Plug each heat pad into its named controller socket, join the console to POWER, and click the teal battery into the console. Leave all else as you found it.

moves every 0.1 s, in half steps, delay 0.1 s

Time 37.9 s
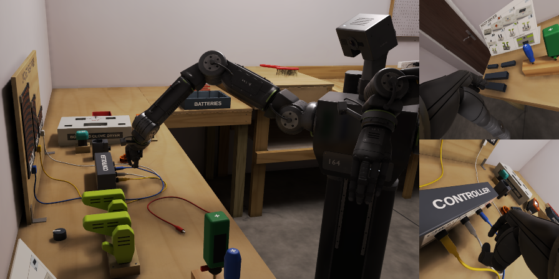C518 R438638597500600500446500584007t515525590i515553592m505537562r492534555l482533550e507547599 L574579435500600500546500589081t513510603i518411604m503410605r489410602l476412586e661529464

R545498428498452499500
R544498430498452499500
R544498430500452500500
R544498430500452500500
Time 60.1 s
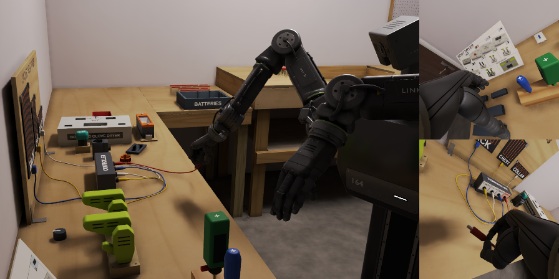C518 R496627579500600500407500537000t515531590i516544592m506538552r492534548l482534543e565529595 L540579416500600500577500564081t513510603i518411604m503410605r489410602l476412586e631529408

hold
Rr499501499l500501500 B499499501
B496495504
B492489508
B488482512
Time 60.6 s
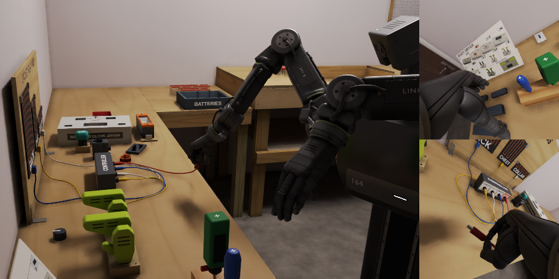C518 R496627579500600500407500536000t515531590i516544592m506538552r491535547l482535543e565529596 L541579416500600500576500565081t513510603i518411604m503410605r489410602l476412586e631529409

B484476516
B480470520
B476464524
B473459528
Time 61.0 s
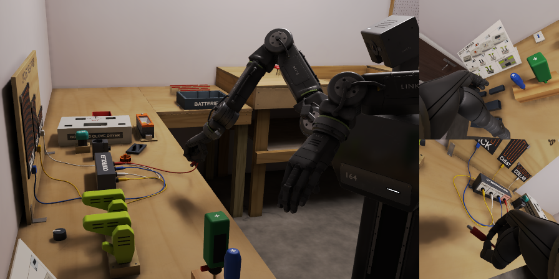C518 R491627585500600500405500532000t515531590i516544592m506538552r491535547l482535543e560529604 L544579425500600500573500568081t513510603i518411604m503410605r489410602l476412586e635529420

B471455531
B468451534
B465446536
B463443538
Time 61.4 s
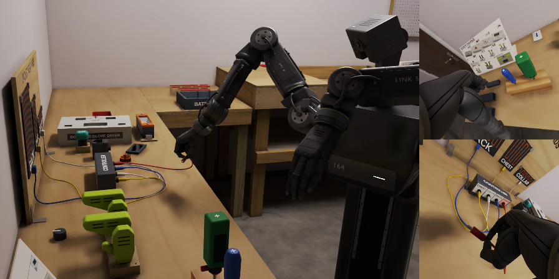C518 R482627594500600500403500523000t515531590i516544592m506538552r491535547l482535543e550529618 L549579439500600500566500575081t513510603i518411604m503410605r489410602l476412586e640529442

B462440540
B461438542
B460437543
B459436543
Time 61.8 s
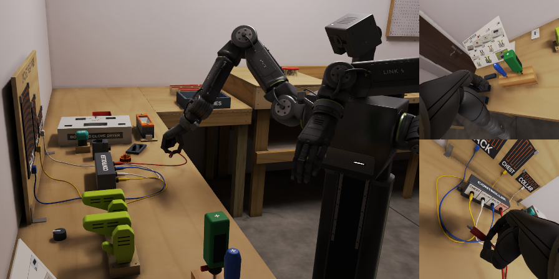C518 R469627605500600500401500511000t515531590i516544592m506538552r491535547l482535543e534529637 L554579459500600500557500582081t513510603i518411604m503410605r489410602l476412586e643529472

B459436543
B459436543
B460438542
B461440541
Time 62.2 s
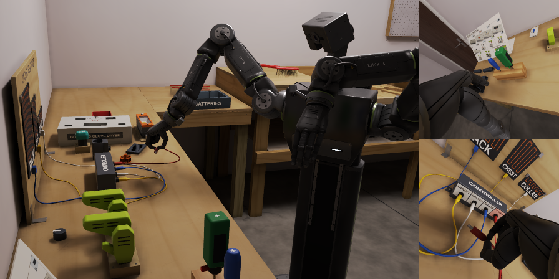C518 R454627615500600500400500499000t515531590i516544592m506538552r491535547l482535543e514529654 L557579481500600500547500589081t513510603i518411604m503410605r489410602l476412586e644529504

B463442539
B465445537
B467449535
B469453533
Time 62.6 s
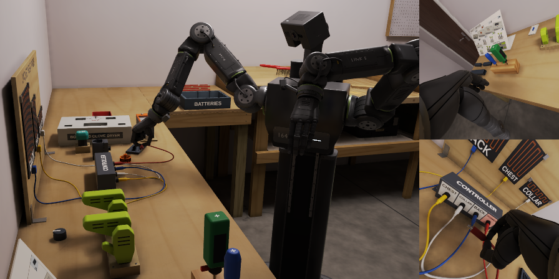C518 R438627623500600500401500487000t515531590i516544592m506538552r491535547l482535543e490529670 L556579502500600500535500594081t513510603i518411604m503410605r489410602l476412586e639529540

B472457529
B475462525
B478468522
B482474518
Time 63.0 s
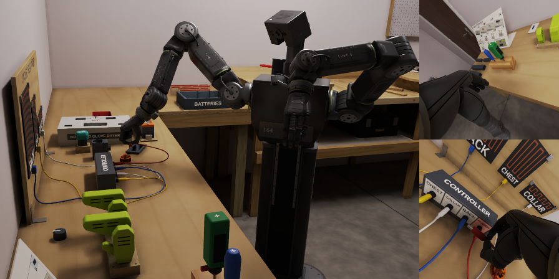C518 R428627626500600500402500479000t515531590i516544592m506538552r491535547l482535543e476529678 L555579515500600500528500596081t513510603i518411604m503410605r489410602l476412586e635529559

B486480514
B491486510
B495492506
hold
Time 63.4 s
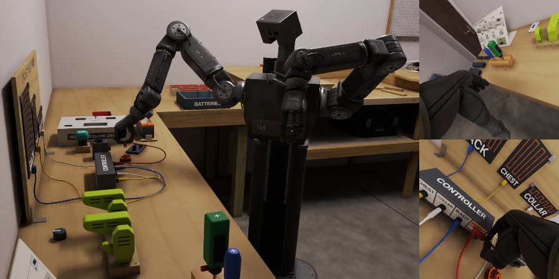C518 R424627628500600500403500476000t515531590i516544592m506538552r491535547l482535543e471529680 L554579520500600500525500597081t513510603i518411604m503410605r489410602l476412586e633529566

hold
hold
hold
hold
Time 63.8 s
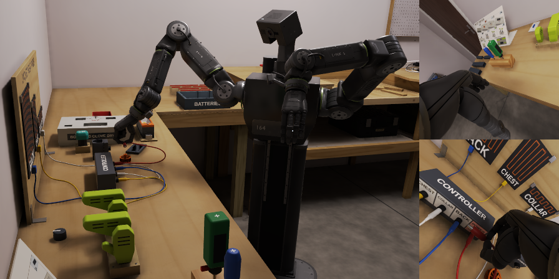C518 R424627627500600500403500476000t515531590i516544592m506538552r491535547l482535543e471529681 L555579520500600500525500597081t513510603i518411604m503410605r489410602l476412586e633529567

R501498503
hold
hold
R505498513500508500500
R505500527500518500500
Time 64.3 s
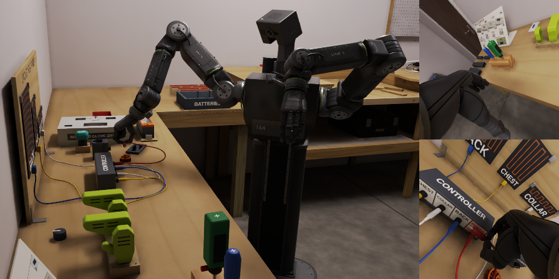C518 R424627627500600500403500476000t515531590i516544592m506538552r491535547l482535543e471529681 L554579520500600500525500597081t513510603i518411604m503410605r489410602l476412586e633529567

R504500542500530500500
R504502553499540502500
R503500559499544502500
R504502562500546500500
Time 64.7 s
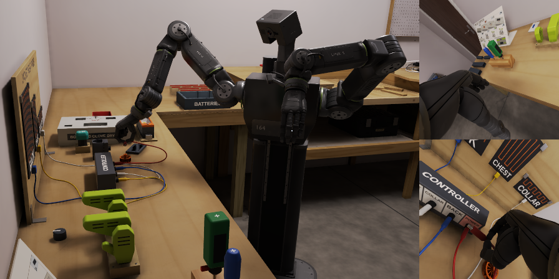C518 R424627634500600500400500493000t515531590i516544592m506538552r491535547l482535543e472529683 L554579520500600500525500597081t513510603i518411604m503410605r489410602l476412586e633529567

R505502564500548500500
R506502563500548500500
R506502563500548500500
R504500562500548500500
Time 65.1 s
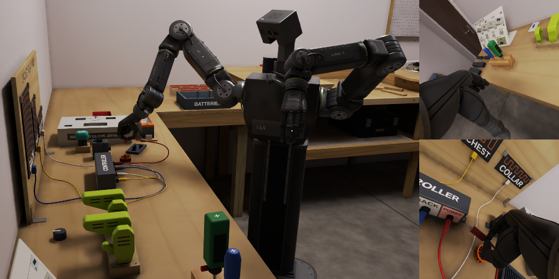C518 R425628643500600499401500517000t515531590i516544592m506538552r491535547l482535543e474529685 L554579520500600500525500597081t513510603i518411604m503410605r489410602l476412586e633529567

R504500562500548500500
R504500562502548501500
R504502562502546501500
R504502562502546501500
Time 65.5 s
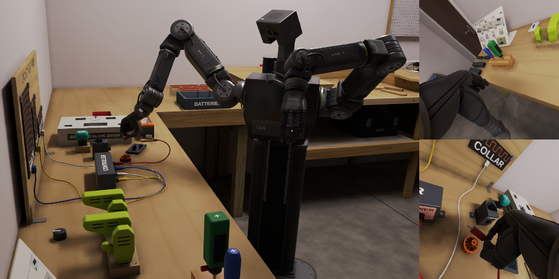C518 R425628653500600499410500543000t515531590i516544592m506538552r491535547l482535543e475528686 L554579520500600500525500597081t513510603i518411604m503410605r489410602l476412586e633529567

R503506563500548500500
R504508562500548500500
R501516558500548500500
R497524552500546500500
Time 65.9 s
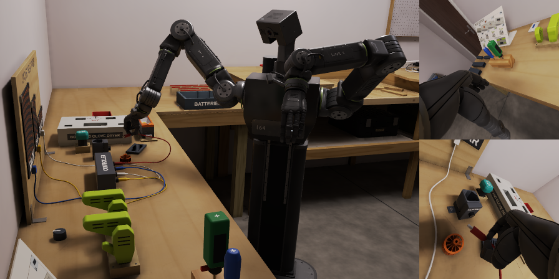C518 R425629664499600499427500568000t515531590i516544592m506538552r491535547l482535543e475528686 L554579520500600500525500597081t513510603i518411604m503410605r489410602l476412586e633529567

R491534542500548500500
R488544530500548500500
R484550515502548501500
R483552503502546501500
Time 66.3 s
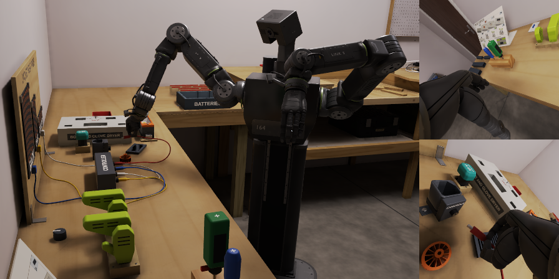C518 R424635671499600499449501586000t515531590i516544592m506538552r491535547l482535543e468534685 L554579520500600500525500597081t513510603i518411604m503410605r489410602l476412586e633529567

R484548497499540502500
R482542496499534502500
R480532495499522502500
R478524494
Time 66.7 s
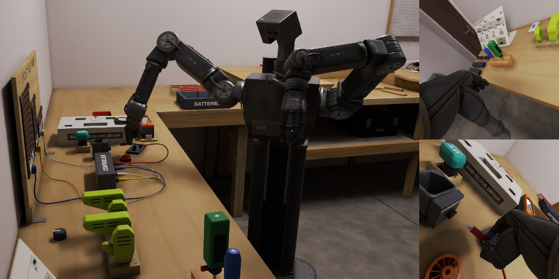C518 R420644671499600499470500595000t515531590i516544592m506538552r491535547l482535543e461542682 L554579520500600500525500597081t513510603i518411604m503410605r489410602l476412586e633529567

R484514497
R492506498
R498500499500500500500
hold
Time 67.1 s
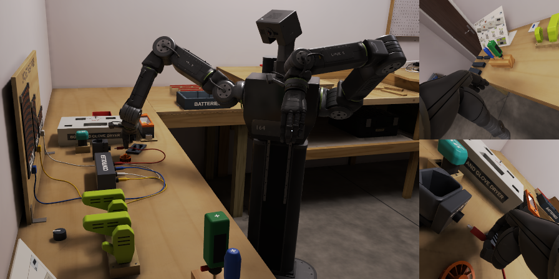C518 R418646670499600499472500596000t515531590i516544592m506538552r491535547l482535543e459544681 L554579520500600500525500597081t513510603i518411604m503410605r489410602l476412586e633529567

R502498501
hold
hold
hold
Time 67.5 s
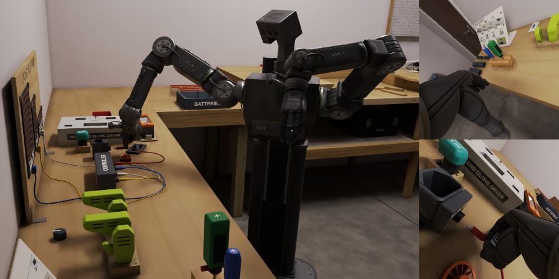C518 R418646670499600500473500596000t515531590i516544592m506538552r491535547l482535543e459544681 L554579520500600500525500597081t513510603i518411604m503410605r489410602l476412586e633529567

hold
hold
hold
hold
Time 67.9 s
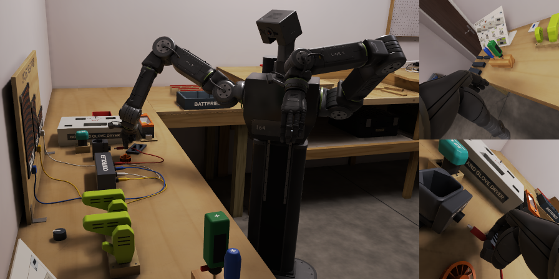C518 R418646670499600499473500596000t515531590i516544592m506538552r491535547l482535543e459544681 L554579520500600500525500597081t513510603i518411604m503410605r489410602l476412586e633529567

hold
hold
hold
hold
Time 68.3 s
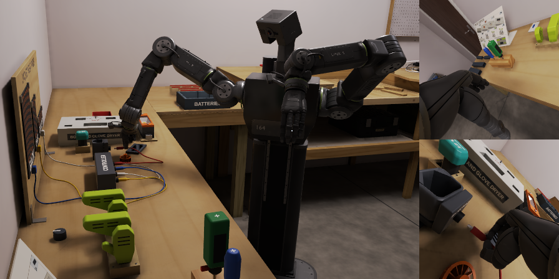C518 R418646670499600499473500596000t515531590i516544592m506538552r491535547l482535543e459544681 L554579520500600500525500597081t513510603i518411604m503410605r489410602l476412586e633529567

hold
hold
hold
hold
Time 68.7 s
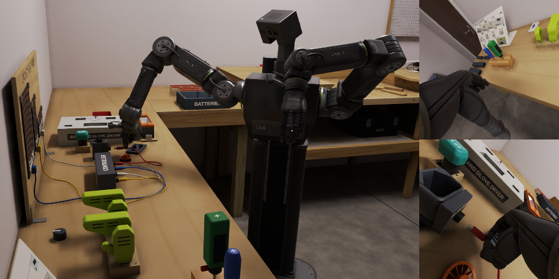C518 R418646670499600499473500596000t515531590i516544592m506538552r491535547l482535543e459544681 L554579520500600500525500597081t513510603i518411604m503410605r489410602l476412586e633529567

R494498499
R486496498
R483496499
R486498498
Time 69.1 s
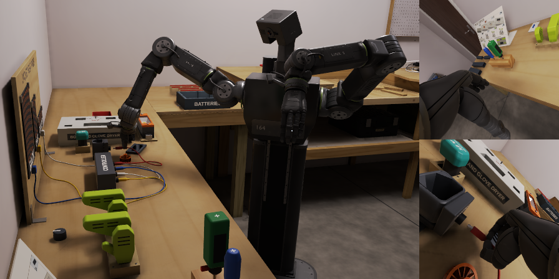C518 R416646669499600500473500596000t515531590i516544592m506538552r491535547l482535543e459545681 L554579520500600500525500597081t513510603i518411604m503410605r489410602l476412586e633529567

R489498499
R490498498
R490498498
R490498498
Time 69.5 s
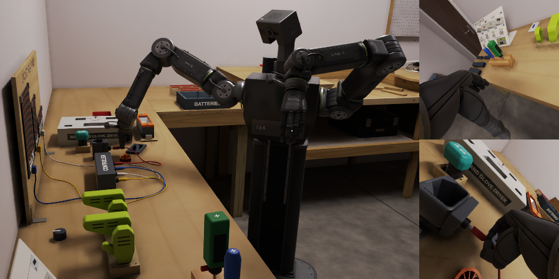C518 R414646669499600500473500596000t515531590i516544592m506538552r491535547l482535543e458546680 L554579520500600500525500597081t513510603i518411604m503410605r489410602l476412586e633529567

hold
hold
hold
R490500498t502508496i502492495m500500501r500501500
R485500495t502512493i502489492
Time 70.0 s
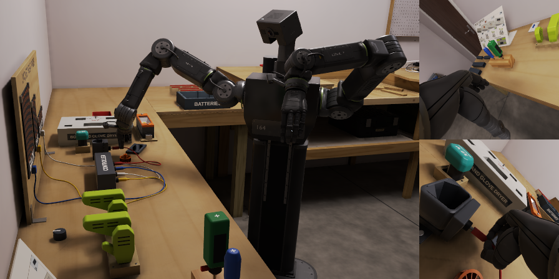C518 R413646669499600500473500596000t514531590i516544592m506538552r491535547l482535543e457546680 L554579520500600500525500597081t513510603i518411604m503410605r489410602l476412586e633529567

R477498493t503514492i503487491
R475498492
R477498492t504514492i503486490
Rm500500499
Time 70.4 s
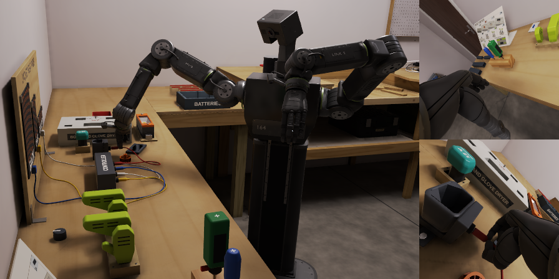C518 R411646668499600500473500596000t512532590i516544592m506538553r491536547l482535543e457548680 L555579520500600500525500597081t513510603i518411604m503410605r489410602l476412586e633529567

R495498497
R504500502
R510500502
R512498503
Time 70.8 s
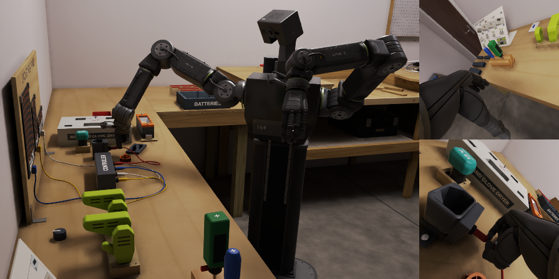C518 R411646668499600500473500596000t512532590i516545592m506538552r491536547l482535543e457548680 L555579520500600500525500597081t513510603i518411604m503410605r489410602l476412586e633529567

R510498502
hold
hold
hold
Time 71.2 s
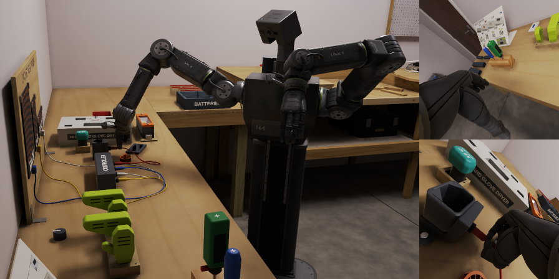C518 R411646668499600499472500596000t514532590i516544592m506538552r491536547l482535543e457547680 L554579520500600500525500597081t513510603i518411604m503410605r489410602l476412586e633529567

hold
Rt502513492i503488491m500500501
R504496502t501506496i501496495m500499504r500499503l500500501
R504494502t500497499i499505499m500497507r500497505l500499504
R504490502t500494500i499509500m500499508r500499504l501498504
R504474502t500493501i499509501l500499503
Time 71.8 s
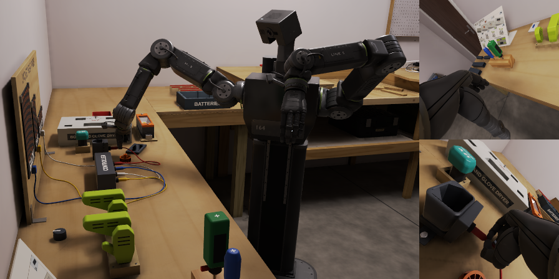C518 R412646668499600500472500596000t515531589i516546591m506536557r491534551l482535545e457546680 L554579520500600500525500597081t513510603i518411604m503410605r489410602l476412586e633529567

R504458502500496500500t500495501i499506501r500500502
R503444504500482500500t500499501i500502500m499501502l500500501
R503440504500466500500r500500502l500500502
R498440504500456500500i500499500r500500502
